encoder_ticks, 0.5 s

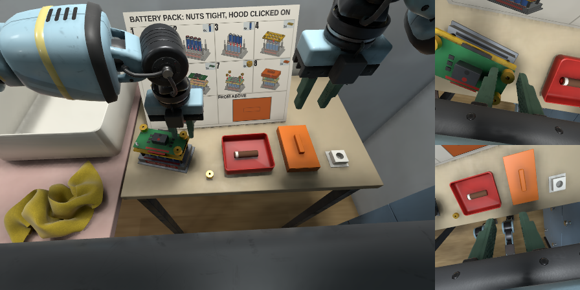R joints 119 45 -76 115 -82 103 70, 447 -193 1021, 1 1 -100, 0 -100 -1, 35. L joints 121 23 -101 101 -88 80 76, 478 67 894, 1 0 -100, -2 -100 0, 29. Torso joints 406. Base. Head -3 58. Camera 183 -3 1297, 53 -3 -84, -5 -100 0
3399,2559,1184,3352,1111,3220,2850,35,3426,2310,895,3197,1045,2955,2915,29,406,0,0,2048,2015,2704

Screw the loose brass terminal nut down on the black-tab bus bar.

3400,2558,1185,3352,1112,3221,2851,35,3432,2309,889,3197,1047,2952,3667,29,405,0,0,2048,2015,2703
